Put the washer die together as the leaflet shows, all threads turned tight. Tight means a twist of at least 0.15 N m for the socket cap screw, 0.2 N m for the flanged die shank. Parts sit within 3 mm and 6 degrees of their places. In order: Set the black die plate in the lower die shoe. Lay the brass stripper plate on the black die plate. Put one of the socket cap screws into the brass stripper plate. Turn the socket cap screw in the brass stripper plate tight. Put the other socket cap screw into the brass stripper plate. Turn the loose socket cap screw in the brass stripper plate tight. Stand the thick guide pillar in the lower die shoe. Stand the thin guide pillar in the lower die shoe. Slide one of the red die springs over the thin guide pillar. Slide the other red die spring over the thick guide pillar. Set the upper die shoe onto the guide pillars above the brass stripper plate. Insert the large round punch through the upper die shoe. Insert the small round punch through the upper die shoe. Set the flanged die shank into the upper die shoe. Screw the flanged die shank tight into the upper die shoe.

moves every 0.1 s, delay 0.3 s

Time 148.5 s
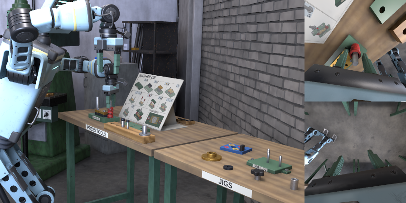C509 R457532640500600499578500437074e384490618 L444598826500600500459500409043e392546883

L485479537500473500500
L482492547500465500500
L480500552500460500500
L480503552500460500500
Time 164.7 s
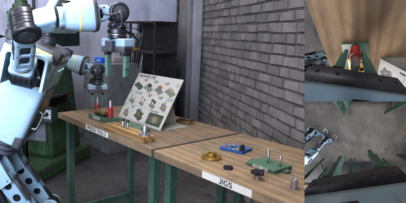C509 R468532612500600499577500436074e394490591 L422605857500600500594500533043e347530863

L511457486500498500540
L522477473500497501540
L533497462500496500540
L537511456500495500500
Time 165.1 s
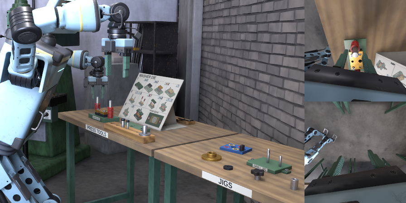C509 R468532612500600499577500436074e394490591 L423590856500600500594500533043e345531863

L538517454500495500500
L538518453500495500500
L538518453500495500500
L538518453500495500500e559517489
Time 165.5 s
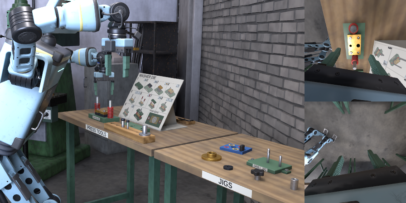C509 R468532612500600499577500436074e394490591 L435586841500600500592500539090e362534866

L538519453500495499500e558513484
L538518454500495499500e556515479
L537518454500495499500e553517475
L537517454500495499500
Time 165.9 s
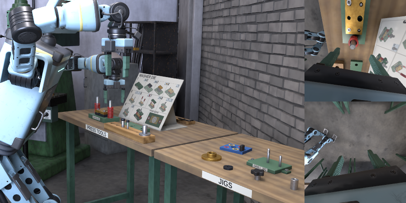C509 R468532612500600499577500436074e394490591 L451594820499600500589501546090e388542863

L536518455500496500500
L533519459500496500500
L526520468500497499500
L517523480499498499500
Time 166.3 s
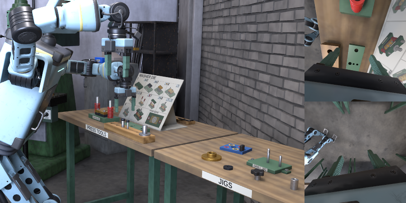C509 R468532612500600499577499436074e394490591 L468601800500600500585500552090e412549852

L508519491
L502509498
hold
hold
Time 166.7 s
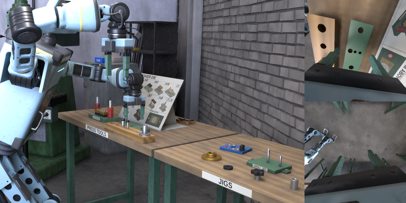C509 R468532611500600499577500436074e394490591 L479610785500600500583500556090e425555840

hold
hold
L500508500
L500516500
L500518500501500500500
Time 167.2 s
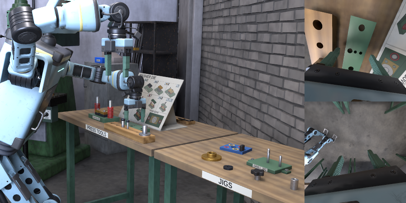C509 R468532612500600499577500436074e394490591 L480613785500600500582500557090e425556840

L500515500
L500509500
L500503500500500500460
L500500500500500500460
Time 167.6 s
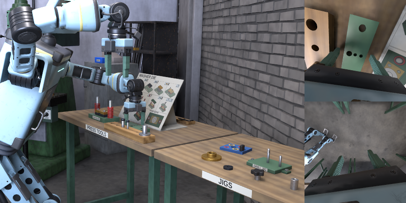C509 R468532612500600499577500436074e394490591 L480618785500600500582500557090e425558839

L500500500500500500460
L500500500500500500460
L500500500500500500490
L500500500500500500490
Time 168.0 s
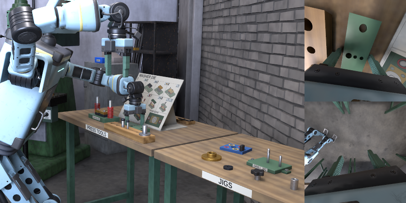C509 R468532612500600499577500436074e394490591 L480620785500600501582500557074e425559839

L500497500500500500490
L500485500
L500468500
L502446499
L500431499499498499500e504471504
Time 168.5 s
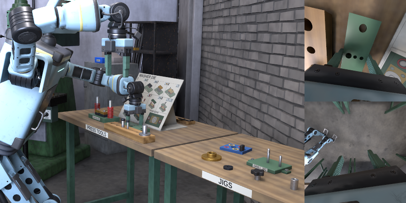C509 R468532612500600499577500436074e394490591 L480620785500600501582500557068e425559839

L496433505500490499500e499471508
L490444513500479499500e492477512
L482461523500465499500e482485519
L476473530500453499500e472489525
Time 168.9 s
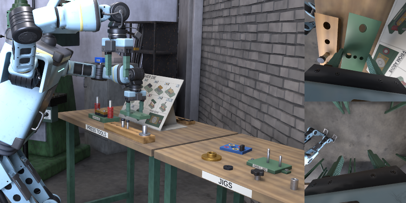C509 R468532612500600499577500436074e394490591 L479599785500600500581500559068e426552840

L472484533500447500500e467493526
L472489533500447500500e465493525
L471492534501446500500e462493524
L472491533501447500500e460493522
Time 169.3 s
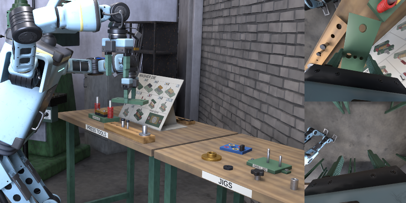C509 R468532612500600499577500436074e394490591 L471585796500600500535500594068e419545848

L472490533501446499500e459491519
L472492533500447500500e459492516
L472492533500446500500e456491515
L472491533500447500500
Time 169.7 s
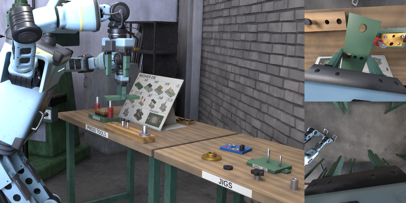C509 R468532612500600499577500436074e394490591 L459584810500600500455500589068e402543858

L471491533501446500500
L472491533501447500500
L472494533500447500500
L474496531500450500500
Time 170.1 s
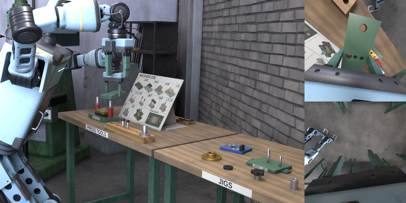C509 R468532612500600499577500436074e394490591 L446582825500600500404500527068e383539864

L480503523501463500500
L488510513501478500500
L495507505500490500500
hold
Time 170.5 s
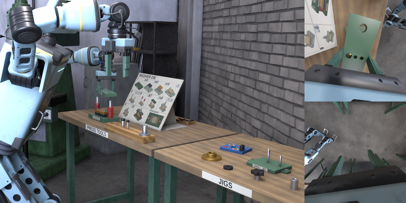C509 R468532612500600499577500436074e394490591 L435582839500600500412500452068e364534866

hold
hold
hold
hold
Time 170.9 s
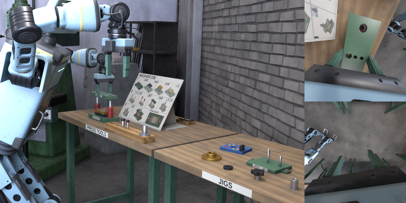C509 R468532612500600499577500436074e394490591 L433586842500600500420500441068e359533865

hold
hold
hold
L499495499
hold
L499495499500499500500
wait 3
L500497499
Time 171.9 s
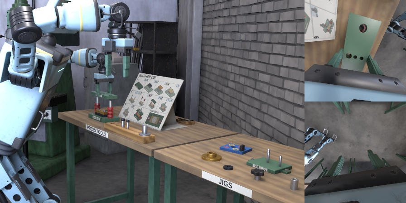C509 R468532612500600499577500436074e394490591 L433586841500600500420500440068e359533865

L500499499
L500501499500500499500
L500501499
L499501499
L499500499e498504501
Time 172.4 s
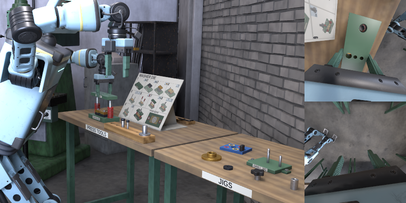C509 R468532612500600499577500436074e394490591 L433587841500600500420500440068e359533865

L499500499
L500500499
L500501499
L500500499
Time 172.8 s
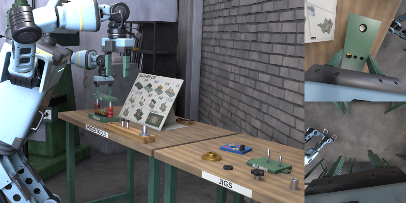C509 R468532612500600499577500436074e394490591 L433590841501600500420501440068e359534865

L499500500
L499500500
L499500499
L500500499
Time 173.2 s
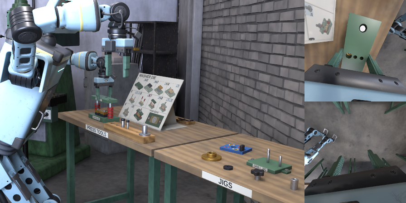C509 R468532612500600499577500436074e394490591 L433592841501600500420501440068e359534865

L500501499
L500500500
L499500499
L499500499
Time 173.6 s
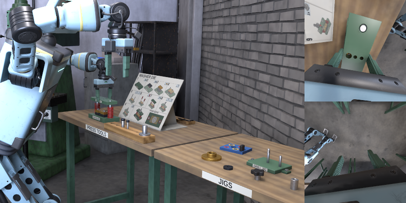C509 R468532612500600499577500436074e394490591 L433595841501600500420501440068e359534865

L499501499
L500501500
L500500500
L500499499
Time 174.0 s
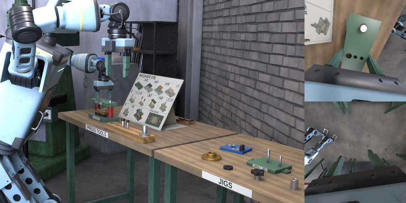C509 R468532612500600499577500436074e394490591 L433597841501600500420501440068e359534866

L499498499
hold
hold
L500495500500500500500
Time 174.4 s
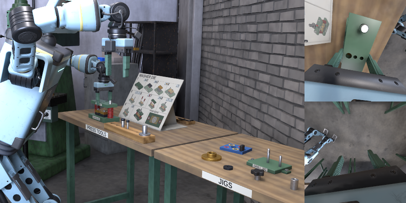C509 R468532612500600499577500436074e394490591 L433599841501600499420501440068e359534866

hold
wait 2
L500500499500500500514
hold
L499501499
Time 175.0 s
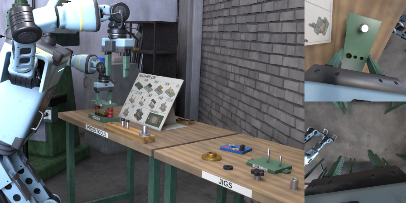C509 R468532612500600499577500436074e394490591 L433599841501600499420500440068e359534866

hold
hold
L499500500
L499498500
